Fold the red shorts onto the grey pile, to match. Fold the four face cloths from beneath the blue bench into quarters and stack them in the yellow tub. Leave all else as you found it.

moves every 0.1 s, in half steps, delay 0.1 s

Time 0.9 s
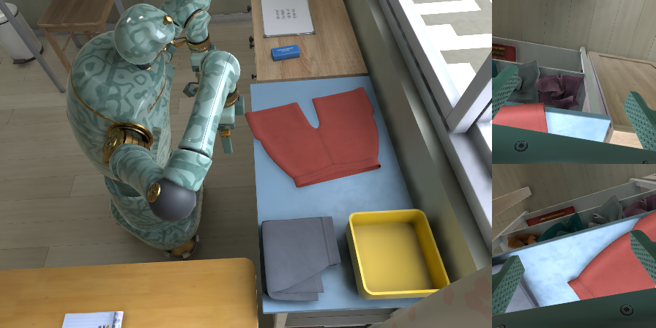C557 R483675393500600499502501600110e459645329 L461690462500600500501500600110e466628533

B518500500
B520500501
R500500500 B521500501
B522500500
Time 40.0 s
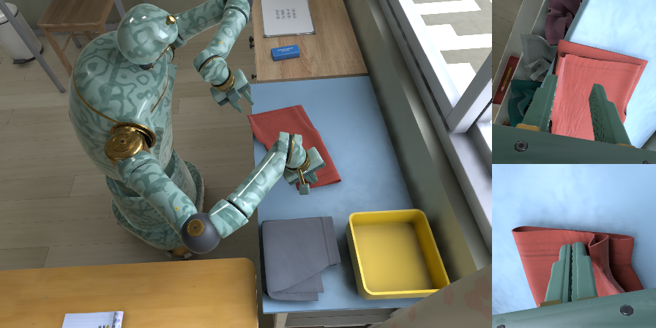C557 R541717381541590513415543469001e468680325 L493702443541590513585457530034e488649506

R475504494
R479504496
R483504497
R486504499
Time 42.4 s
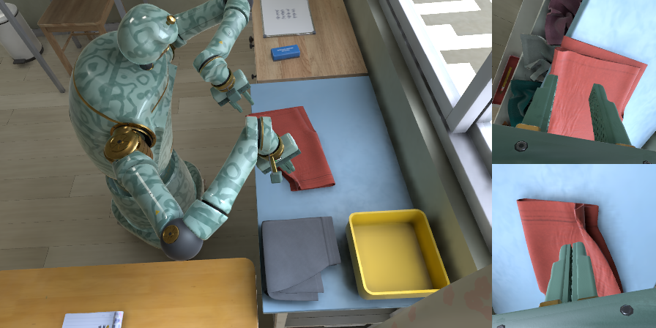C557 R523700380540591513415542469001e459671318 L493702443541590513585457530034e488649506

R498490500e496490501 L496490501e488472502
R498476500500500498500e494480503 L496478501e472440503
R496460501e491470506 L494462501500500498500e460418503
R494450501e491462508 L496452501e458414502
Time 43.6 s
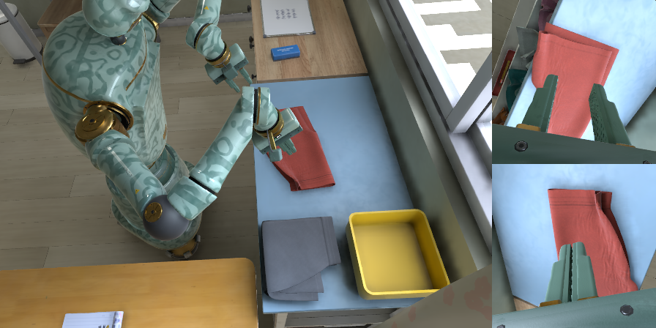C557 R523676380541590513415543469001e455652322 L492678443541590513585457530034e471614506

R500456500e491456508 L500454500e477446498
R502456500e491458508 L500456500e479450498
R500460502e494460509 L500458500e479452498
R500464502e494466509 L502462500e481454497
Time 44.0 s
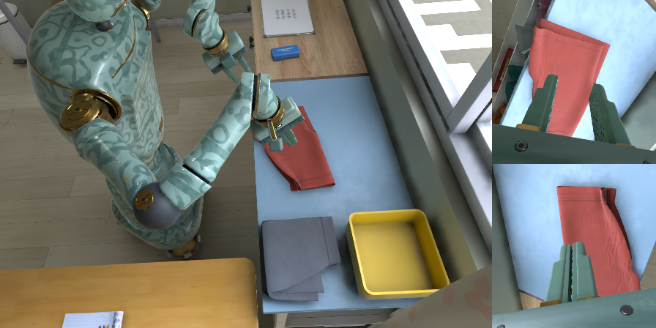C557 R523667380541590513415543469001e453643324 L492669443541590513585457530034e466603506

R500474500e493470507 L502474500e487460494
R502488500500500502500 L500488500e493476495
Le498492498
R500502500
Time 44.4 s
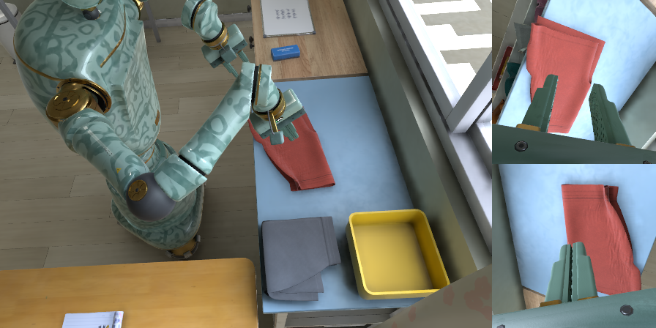C557 R523662380540591513415542469001e452636326 L493665443541590513585457530034e464595505

hold
L498496500500500500500
hold
B501499500
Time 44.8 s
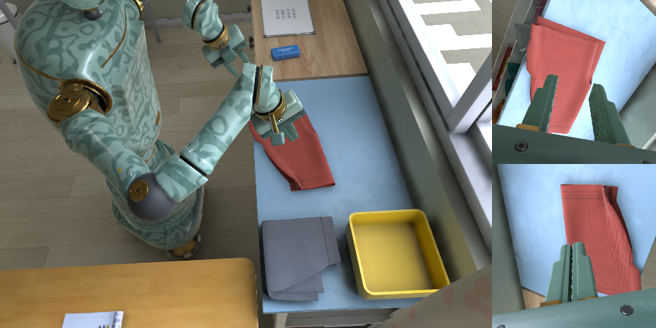C557 R523662380540591513415542469001e452637326 L493665443541590513585457530034e464595505

B503497500
B507495500
L500498498 B510493500
B513490500
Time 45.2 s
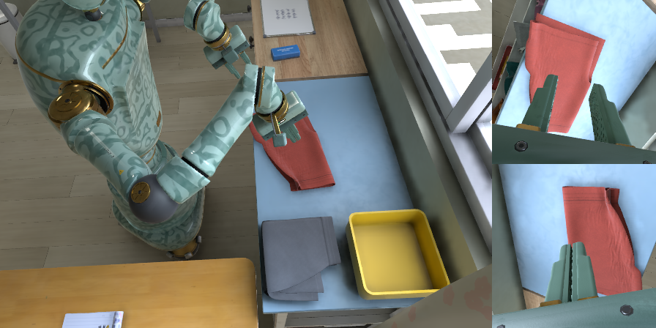C557 R525662379540591513415542469001e454637325 L495665442541590513585457530034e465595504

B516487500
B519486500
B521485500
B522483500
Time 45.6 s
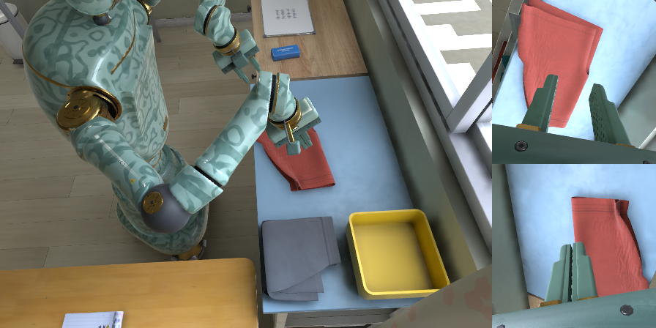C557 R532662373540591513415542469001e460637320 L502665436541590513585457530034e471595499

B523482500
B524482500
B524482500
B524481501
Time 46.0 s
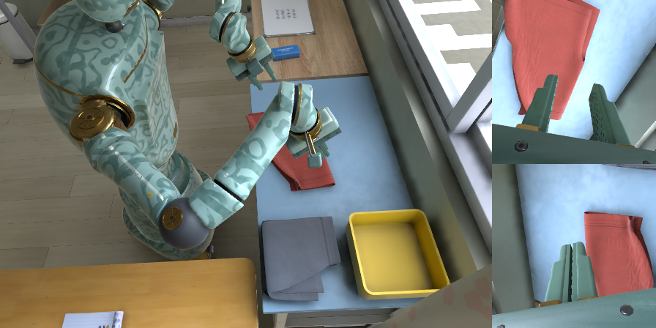C557 R542662366540591513415542469001e469637313 L511665429541590513585457530034e481595491

B523482501
B522483500
B520485500
R498498502 B519486500
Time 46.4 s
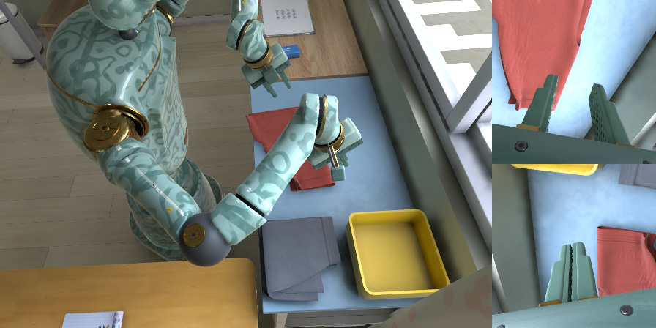C557 R551662358540591513415542469001e479637305 L521665422541590513585457530034e490595484

B516488500
B513490500
B510492500
B507494500
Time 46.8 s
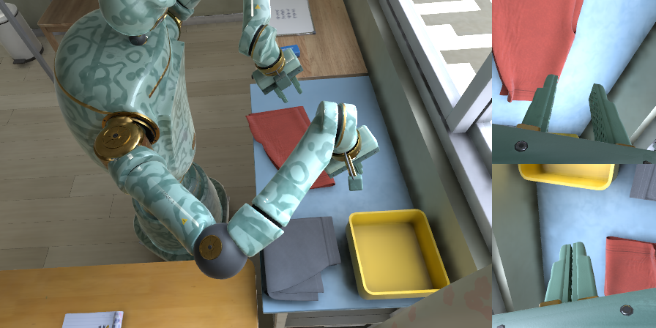C557 R558663354540591513415542469001e486637300 L527665417541590513585457530034e497595479

B504497500
hold
hold
hold
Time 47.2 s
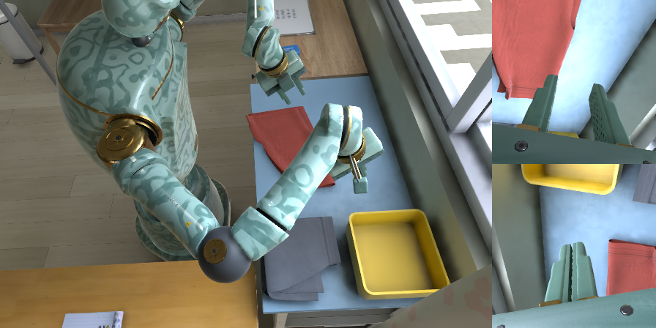C557 R559662353540591513415542469001e488637298 L528665416541590513585457530034e499595477

hold
R496500501500502500540 L500500500500502500528
R480508512503512504540 L507506505503512504500
R463514523503524506540 L514512508503524506500
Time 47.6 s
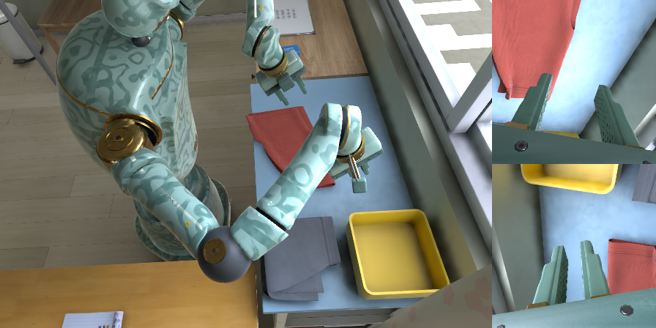C557 R558663353540591513414542470030e488636298 L528665416541591513586457529060e499595477

R457518530503530508521 L518518511503530508500
R455518533503532508500 L518518511503532508500
R453520531505532507500 L518516511505532507500
R452520529505532507500 L518516509505532507500
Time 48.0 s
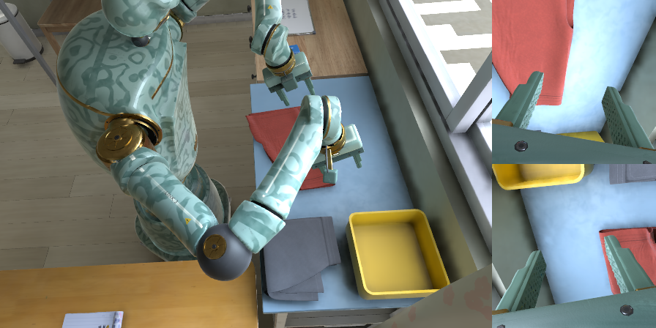C557 R549667359538592507408538491062e488635298 L532669418537592507592462508062e503602483

R452520529505532507500 L518518509505530507500
R453520531503532508500 L516518511503530508500
R453520531504532509500 L516518511503530508500
R453518533506530509500 L516516511503532508500
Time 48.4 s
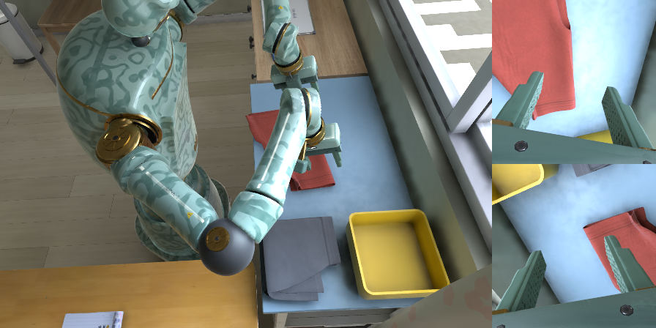C557 R540672365534594502407533513062e489632300 L536673420533594503594468486062e506609488

R453518531505530507500 L518516509505532505500
R455518531505532507500 L518516511505532505500
R453520531505532507500 L516516511505530507500
R453520531506532509500 L516518511503530508500
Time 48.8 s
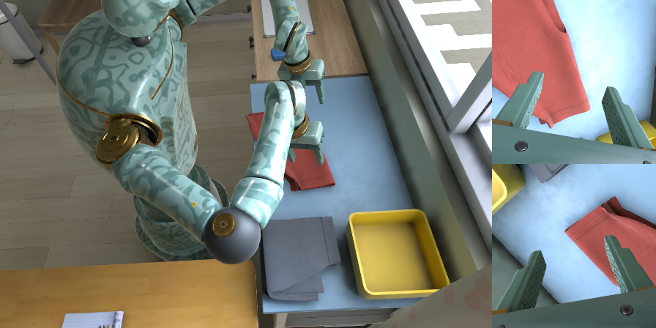C557 R530676371529596499411527535062e491628303 L540677422528596499589473464062e508616492

R453520531506530509500 L516518509503530508500
R453520533505530507500 L518516511505530507500
R453520533505532507500 L516516511505532507500
R455520533503532508500 L514518510503532508500
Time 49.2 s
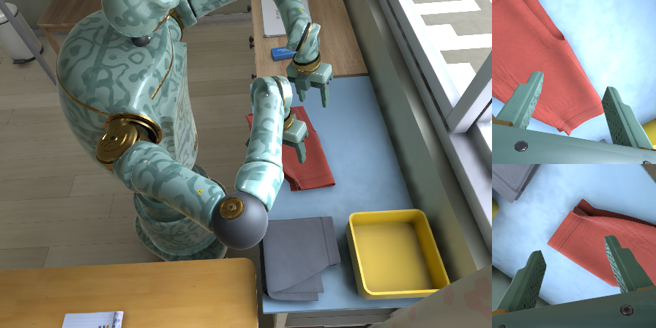C557 R520680378522597497419520555062e495625308 L543680425522598497581480444062e509623494

R469526540503532508500 L507526505503530508500
R481534550505530507500 L500534498505530505500
R490538555505530507500 L495536493505532505500
R492536556505530507500 L492536491505532507500
